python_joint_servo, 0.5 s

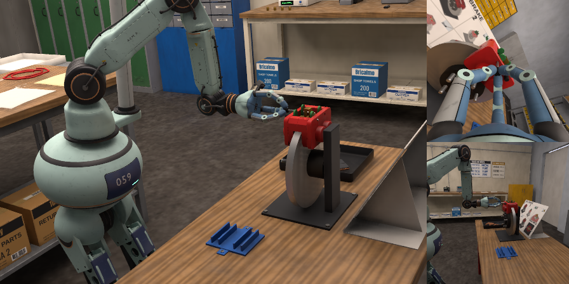R joints -46 45 127 45 -90 54, 484 273 283, 100 0 0, 0 -87 50, 6, tips 0 -11 146, 8 5 146, -11 6 146. Torso joints 300. Base. Camera 1156 -986 749, -56 75 -36, 82 56 -10
arm.servo_j([-0.803, 0.778, 2.217, 0.794, -1.570, 0.942])
arm.gripper.move(0.006)
arm.move_thumb(0.000, -0.011, 0.146)
arm.move_index(0.008, 0.005, 0.146)
arm.move_middle(-0.011, 0.006, 0.146)
torso.move(0.300)
base.move(0.000, 0.000, 0.000)

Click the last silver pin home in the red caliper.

arm.servo_j([-0.771, 0.785, 2.177, 0.763, -1.545, 0.924])
arm.gripper.move(0.005)
arm.move_thumb(0.000, 0.005, 0.137)
arm.move_index(-0.012, -0.007, 0.130)
arm.move_middle(0.010, -0.006, 0.131)
